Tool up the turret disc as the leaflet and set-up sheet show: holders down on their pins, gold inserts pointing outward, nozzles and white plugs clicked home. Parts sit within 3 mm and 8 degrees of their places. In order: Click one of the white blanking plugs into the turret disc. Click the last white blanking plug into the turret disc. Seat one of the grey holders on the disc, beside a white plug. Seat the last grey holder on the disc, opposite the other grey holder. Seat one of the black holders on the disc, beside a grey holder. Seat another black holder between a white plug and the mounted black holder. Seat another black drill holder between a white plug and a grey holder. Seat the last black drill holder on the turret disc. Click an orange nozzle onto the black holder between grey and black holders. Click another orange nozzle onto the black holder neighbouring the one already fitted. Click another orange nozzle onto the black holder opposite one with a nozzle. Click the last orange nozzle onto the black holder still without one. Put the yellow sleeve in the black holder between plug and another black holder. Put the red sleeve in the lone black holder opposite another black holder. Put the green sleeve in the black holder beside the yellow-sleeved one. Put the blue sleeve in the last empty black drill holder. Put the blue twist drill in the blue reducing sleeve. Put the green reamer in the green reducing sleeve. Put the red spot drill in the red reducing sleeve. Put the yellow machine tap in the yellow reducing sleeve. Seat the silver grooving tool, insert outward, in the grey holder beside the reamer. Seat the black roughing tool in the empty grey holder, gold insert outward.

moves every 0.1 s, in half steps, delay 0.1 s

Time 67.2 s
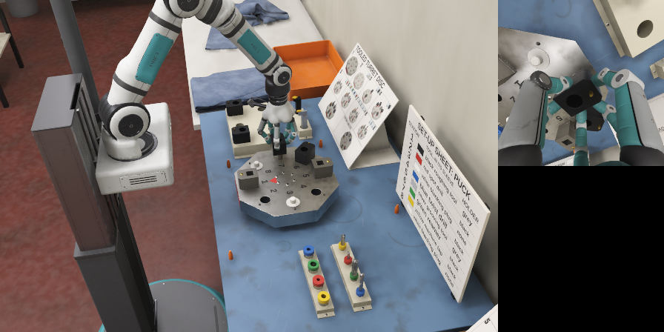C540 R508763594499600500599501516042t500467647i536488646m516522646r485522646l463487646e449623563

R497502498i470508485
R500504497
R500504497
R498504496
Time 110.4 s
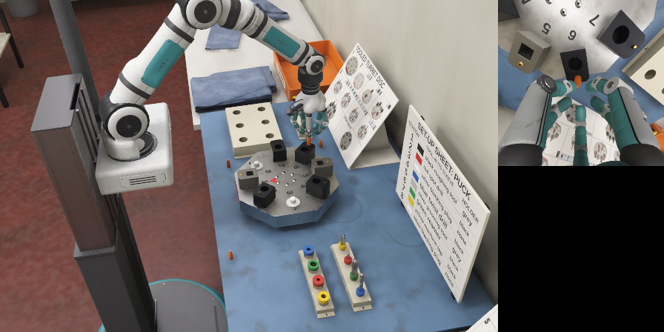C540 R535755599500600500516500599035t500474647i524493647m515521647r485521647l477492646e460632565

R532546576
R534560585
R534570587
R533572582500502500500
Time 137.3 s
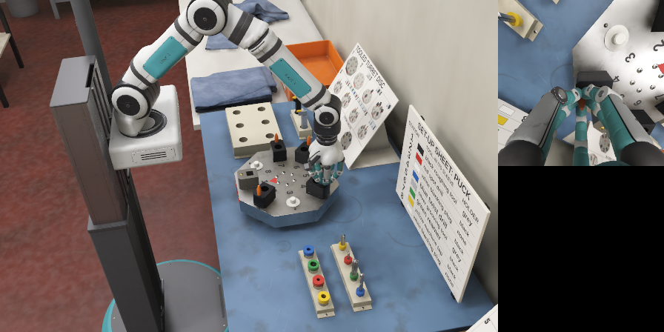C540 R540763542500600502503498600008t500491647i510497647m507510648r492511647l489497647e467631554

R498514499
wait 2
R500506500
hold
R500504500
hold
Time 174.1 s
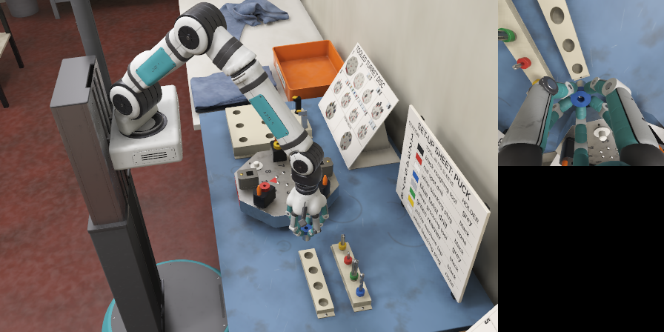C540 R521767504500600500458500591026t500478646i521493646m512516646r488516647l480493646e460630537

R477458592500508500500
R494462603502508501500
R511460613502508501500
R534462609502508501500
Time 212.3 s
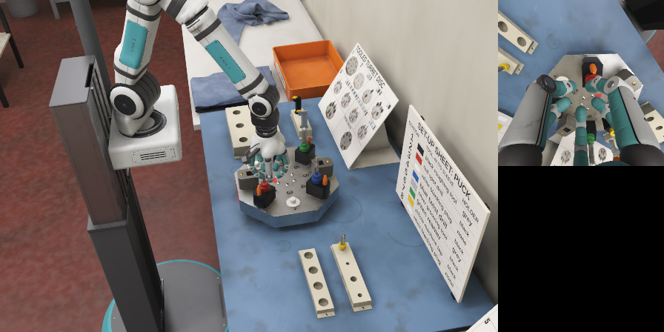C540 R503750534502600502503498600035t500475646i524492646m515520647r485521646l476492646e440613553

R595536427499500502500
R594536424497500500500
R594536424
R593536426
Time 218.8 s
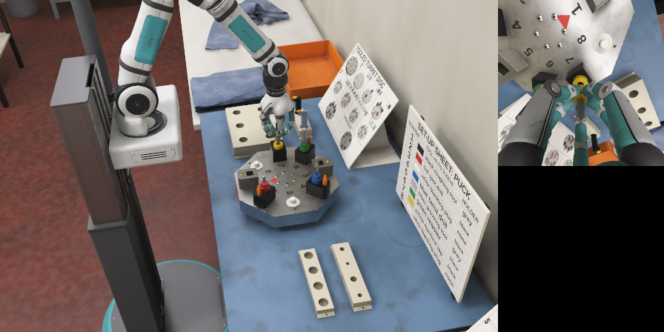C540 R507753593500600500482500598017t500483646i515495646m510513646r490514646l484495646e442614575

hold
hold
hold
R498498496
R499498494
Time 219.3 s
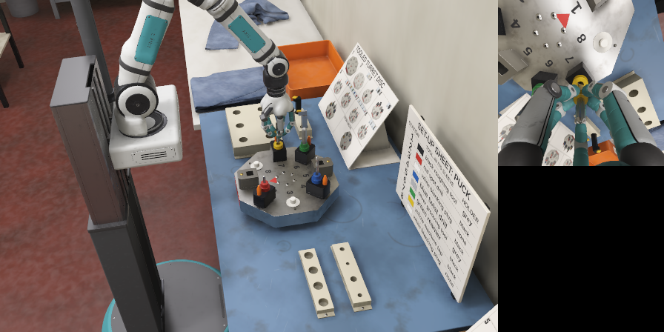C540 R507753592500600500482500598017t500483646i515495646m510513646r490514646l484495646e442614575

hold
hold
hold
R497500498497500500500
R498502499494500501500
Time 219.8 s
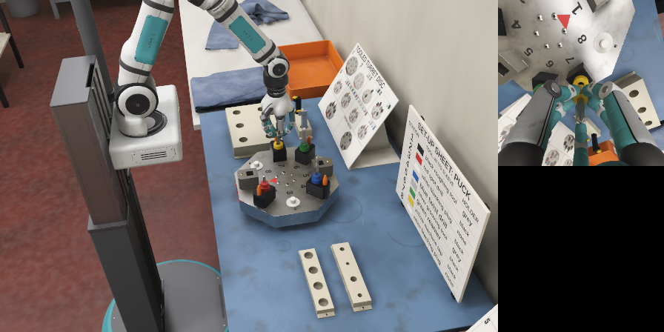C540 R507753592500600500482500598017t500483646i515495646m510513646r490514646l484495646e442614575

R500506500
R498508499m490487492
R497508498
R497508498
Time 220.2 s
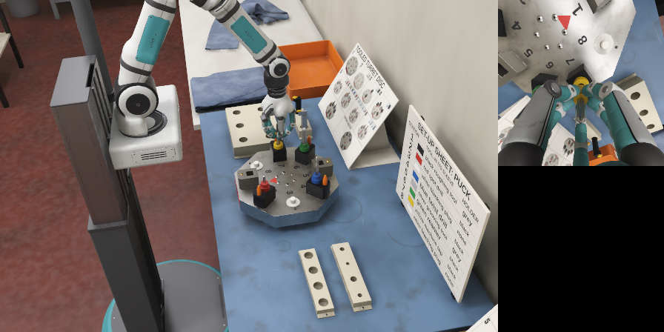C540 R507755592499600498482502598017t500483646i515495646m510513647r490514646l484495646e444615576

R498508499
R498510499
R500510497
R498508496
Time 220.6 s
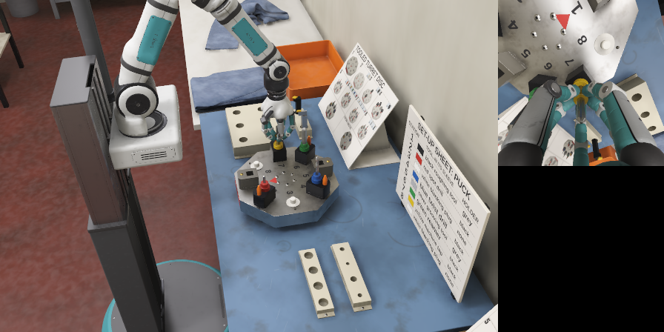C540 R507758592499600498482502598017t500483646i516495646m510513647r490514646l484495646e446616577

R498508496
R497508498
R498510499
R498510499
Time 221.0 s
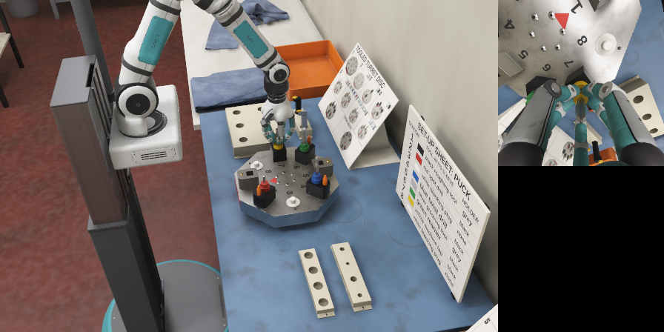C540 R507760592499600498482502598017t500483646i516495646m510513647r490514646l484495646e448617577

R500508497
R500508497m490487490r510486491l516506491
R497506498
hold
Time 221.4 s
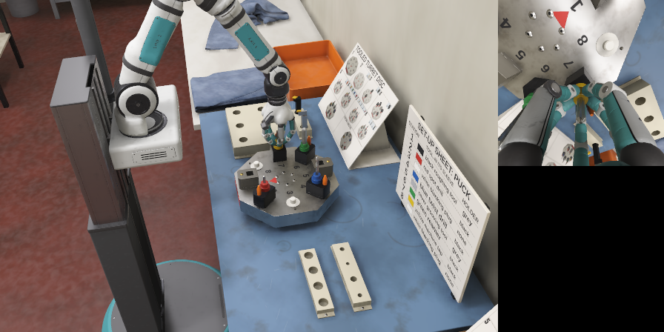C540 R507762592499600498482502598017t500483646i515495646m510513646r490514646l484495646e449617577

hold
Rt500506497i492503496m495493496r505493496l508503496
Rt500499500i499500500m500499500r500499500l501500500
R498500496i501500500m500501500r500501500l499500500
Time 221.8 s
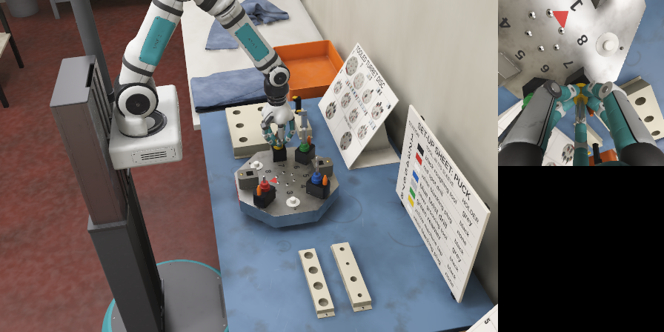C540 R507762592500600498482502598018t500482647i516495647m510513646r489514647l483494647e449617577

Rm501501500r500501500
R497498498t500500499i501500499r500501499l499500499
R498494499t500499499m500501499r499501499
R498474499t500495500i505498500m503504500r497504500l495499500
R498452499t500491500i509497500m506508500r495507500l492498500
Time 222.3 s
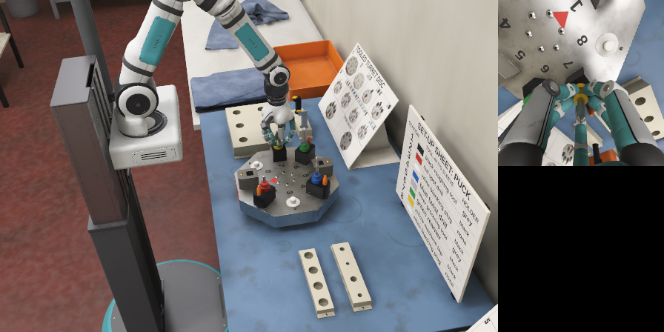C540 R507761592499600498482502598022t500481646i518494646m511515646r488516646l481494646e447617577

R503436507500498500500t500490500i510497500m507509500r494508500l490497500
R508432520t500493500l493498500
R522452549500494500500m502503500
R535476578502490501500
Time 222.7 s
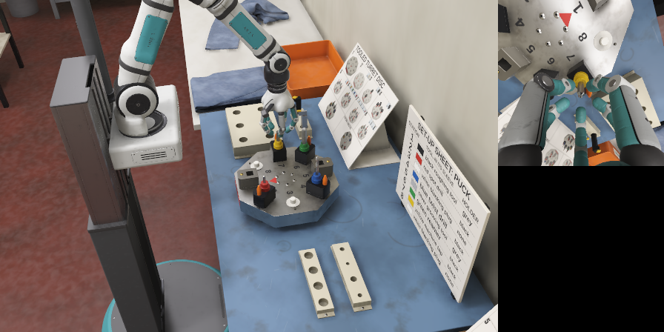C540 R508748596500600498481502598042t500471646i527491646m517523646r483523646l472491646e441613577

R548492602502488501500
R555496614502484501500
R556498619503482500500
R554498618503482500500
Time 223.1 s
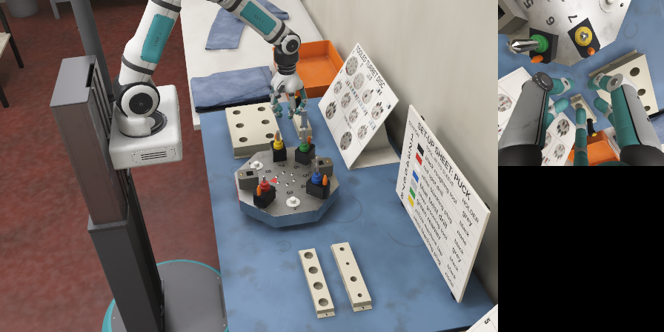C540 R519747619499600498471502596044t500470646i528491646m517524646r482524646l472491646e450620588

R550498610503484500500
R545500603503486500500
R538514582504488498500
R528534558502490497500
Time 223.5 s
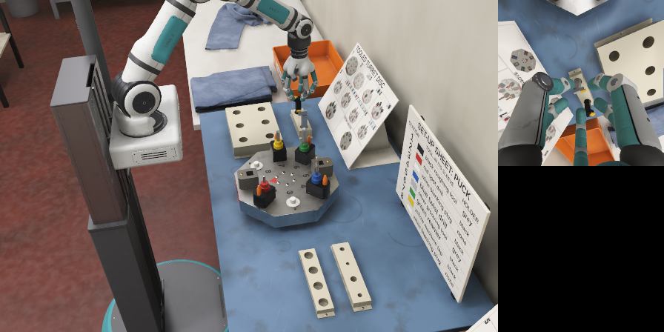C540 R530747643499600499460501592044t500470646i528491646m517524646r482524646l472491646e458631599

R516570536501492498500
R509602519503492500500
R503616507
R498610499
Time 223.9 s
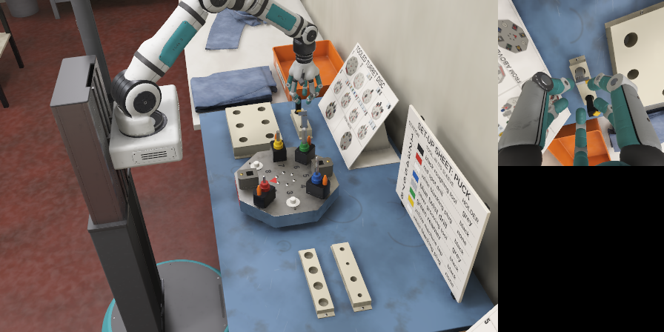C540 R533765651499600499454500589044t500470646i528491646m517524646r482524646l472491646e466643606

R495584497
R498554496
R498526496
hold
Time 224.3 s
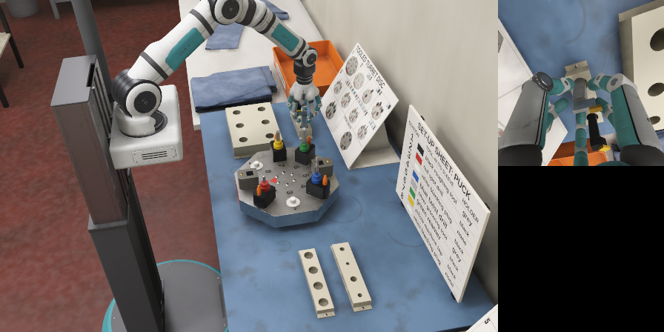C540 R533781651500600500454500589044t500470646i528491646m517524646r482524646l472491646e470650608

hold
hold
R498496499500502500500t500501500i499500500r501499500l501500500
R500494500t500504500i496501500m498497500r503497500l504501500
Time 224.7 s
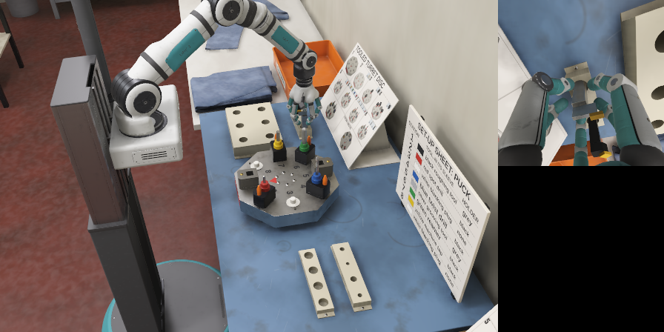C540 R533781651500600500455500589043t500470646i528491646m517524646r482524646l472491646e470650608

R498496499500502500500
Rt500504500i496501500m497497500r503497500l504501500
R500498497t500504500i496501500m497497500r502496500l504501500
Rt500504500i496501500m497497500r502496500l504501500
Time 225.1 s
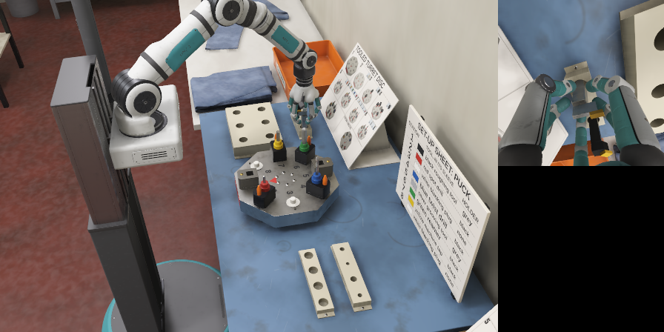C540 R533781651500600500456500590034t500475646i524492646m515521646r485521646l476492646e470650608

Rt500504500i496502500m498496500r502496500l504501500
Rt500504500i495502500m498496500r503496500l504501500
Rt500504500i495502500m498496500r503496500l504501500
Rt500504500i495501500m497496500r503496500l504502500
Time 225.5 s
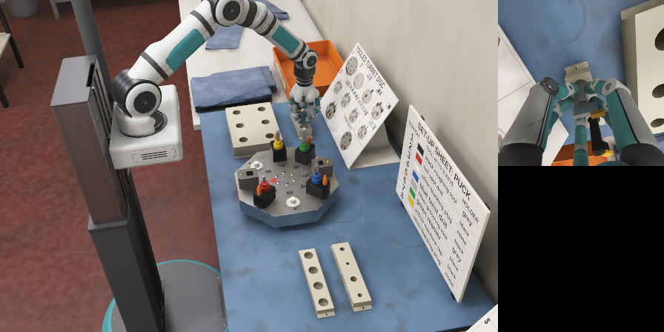C540 R534781651500600500456500590024t500480646i519494647m512517647r488516647l480493647e470651608

Rt500504500i501500500m497496500r503496500l504502500
Rt500504500m497496500r503496500l505502500
Rt500502499i495502498m498497498r502497498l504501498
Rt500507495i486504493m492490492r507490492l511504493
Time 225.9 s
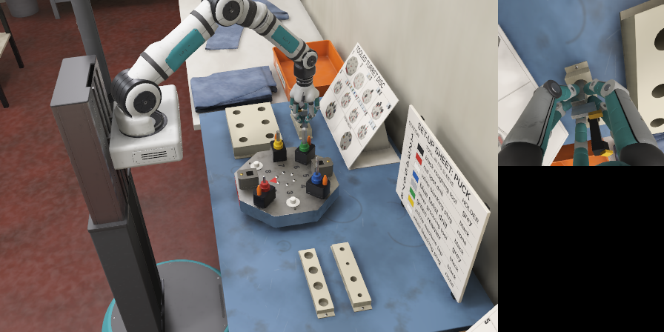C540 R534781651500600500456500590019t500482647i519494647m511514648r490514647l483494647e470650608

Rt500511493i482506490m489487489r510487489l515505490
Ri485504492m490488491r509487491
Rt500510495m490490493
Ri487501494m490491493r508488492
hold
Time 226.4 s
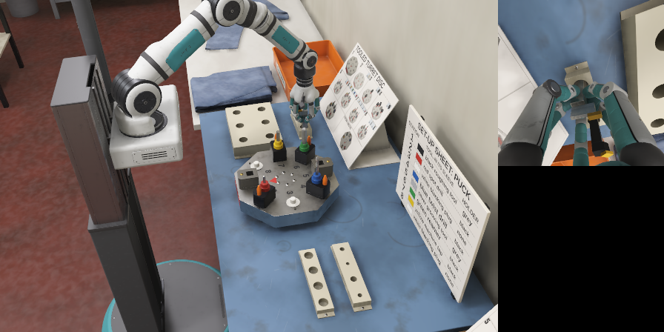C540 R534781651500600500456500590016t500483646i515497645m510512645r491513646l484495646e470651608

hold
hold
hold
R497494498
Ri487500493m489492493
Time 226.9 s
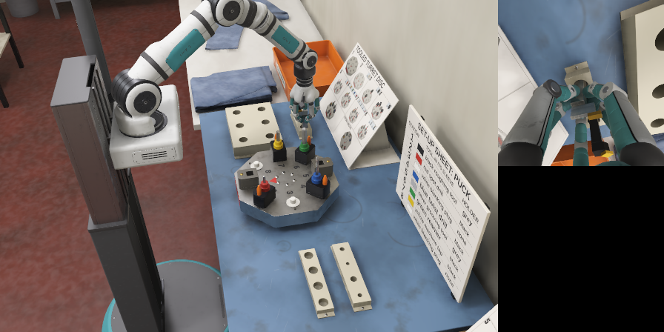C540 R534781651500600500456500590016t500483646i515497646m510512645r490513646l483495646e470650608

hold
hold
R498476499
R498456499i487499493m489492493l515506491
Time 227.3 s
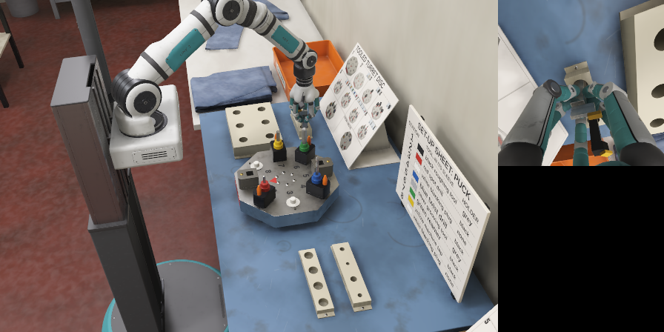C540 R533780651500600500456500590016t500483646i515497646m510512645r490513646l483494646e470649608

R498438496t500511494i485499492m488492492r509487491l516506490
R500430490500506500500t500512493i483500491m487490491r510485490l518507489
R509428470500522500500t500514492i481500490m486488490r511483488l520508487
R519434448500540500500i480501488m485488488r512482487l521508485
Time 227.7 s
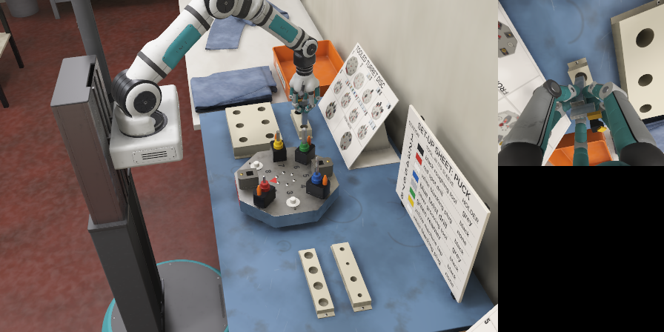C540 R534766648500600500462500593016t500484646i515496646m510512645r490513646l483495646e466641604

R529450435500560500500i481500489m485488489
R534466434500574500500
R531478434500580500500
R526482435500582500500
